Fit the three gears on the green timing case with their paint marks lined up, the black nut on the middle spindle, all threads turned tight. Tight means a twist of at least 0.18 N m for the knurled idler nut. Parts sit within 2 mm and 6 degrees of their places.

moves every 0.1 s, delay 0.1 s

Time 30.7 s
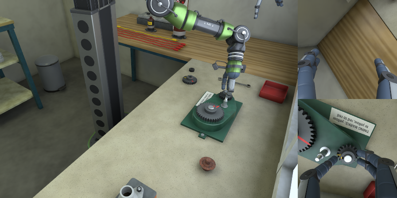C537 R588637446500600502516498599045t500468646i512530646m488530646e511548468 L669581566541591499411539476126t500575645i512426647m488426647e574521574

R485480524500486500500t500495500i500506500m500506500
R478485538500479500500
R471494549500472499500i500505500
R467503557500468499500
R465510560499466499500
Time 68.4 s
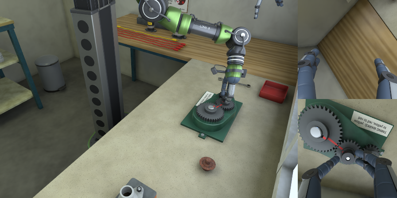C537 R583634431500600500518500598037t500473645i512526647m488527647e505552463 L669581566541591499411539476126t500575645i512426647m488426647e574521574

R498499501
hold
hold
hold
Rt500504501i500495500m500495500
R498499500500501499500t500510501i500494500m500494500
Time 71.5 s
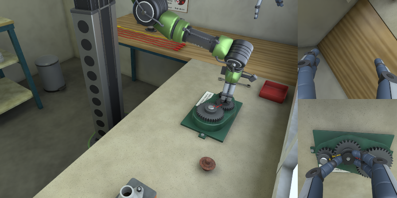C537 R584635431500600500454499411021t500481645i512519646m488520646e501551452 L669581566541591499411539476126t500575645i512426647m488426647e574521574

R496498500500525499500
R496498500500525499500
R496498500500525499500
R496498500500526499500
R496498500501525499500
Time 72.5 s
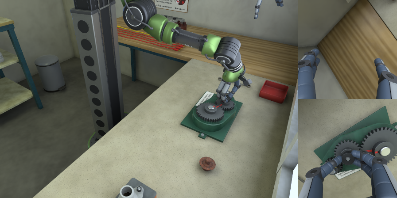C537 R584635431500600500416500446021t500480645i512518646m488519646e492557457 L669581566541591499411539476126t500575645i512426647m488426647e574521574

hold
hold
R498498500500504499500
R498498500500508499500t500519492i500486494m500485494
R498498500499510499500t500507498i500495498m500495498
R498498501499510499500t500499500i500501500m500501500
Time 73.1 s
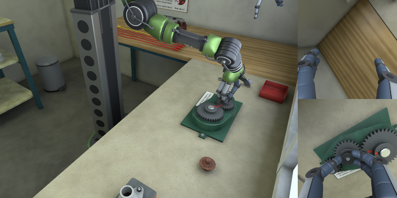C537 R584635431500600501415500447021t500480645i512518646m488519646e492557457 L669581566541591499411539476126t500575645i512426647m488426647e574521574

Rt500498500i500502500m500502500
R498498500500504500500t500497500i500503500m500503500
R499498500t500497500i500504500m500504500
R499496499t500492500i500509500m500507500
R499492499t500494500m500506500
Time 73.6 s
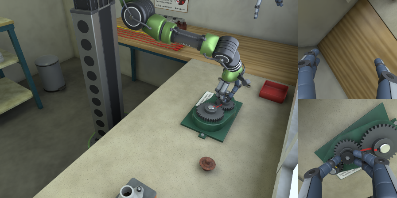C537 R583635431500600500411500455029t500476645i512522646m488523647e491557458 L668581566541591499411539476126t500575645i512426647m488426647e574521574

R498487500i500505500
R496479501
R492473503t500496500i500504500m500505500
R485467505t500491500i500509500m500510500
R478465507m500509500
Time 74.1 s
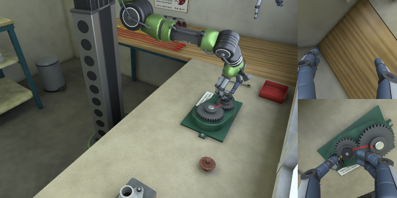C537 R582628432500600500411500455043t500470645i512529646m488529647e488558459 L669581566541591499411539476126t500575645i512426647m488426647e574521574

R475466507t500494500
R474471507
R479478506500500500500
R485485505
R492491503
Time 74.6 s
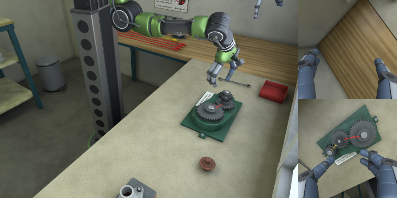C537 R573615434501600500411500455059t500461645i512537646m488538647e478561463 L668581566541591499411539476126t500575645i512426647m488426647e575521574

hold
R498499500
hold
hold
hold
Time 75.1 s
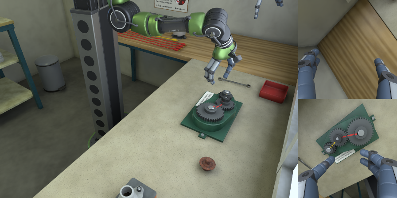C537 R571613435500600500411500455059t500461645i512538646m488538647e477562464 L669581566541591499411539476126t500575645i512426647m488426647e575521574

hold
hold
hold
hold
hold
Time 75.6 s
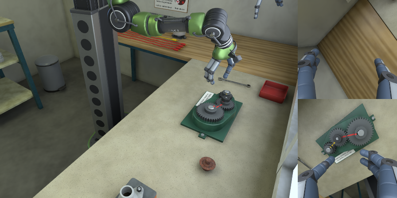C537 R571613435500600500411500455059t500461645i512538646m488538647e477562464 L669581566541591499411539476126t500575645i512426647m488426647e575521574

R499499500
done
